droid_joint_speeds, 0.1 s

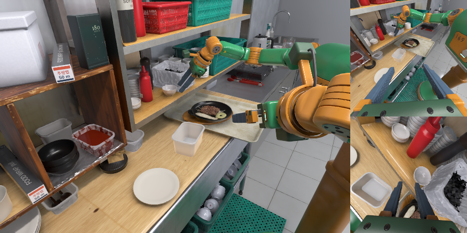R joints 50 66 -34 92 -128 83 8, 429 -391 258, 53 -28 -80, -1 -95 32, 34. L joints 91 51 -65 71 -43 94 -58, 344 127 395, -8 -84 -54, -100 7 4, 80. Torso joints 855. Camera 554 480 623, -9 -86 -51, -99 13 -4

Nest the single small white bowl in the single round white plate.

[0.27, -0.44, -0.15, -0.97, -0.19, -0.29, -0.50, 0.58, 0.00, 0.01, 0.00, 0.00, 0.00, 0.00, 0.00, 0.00, 0.000]
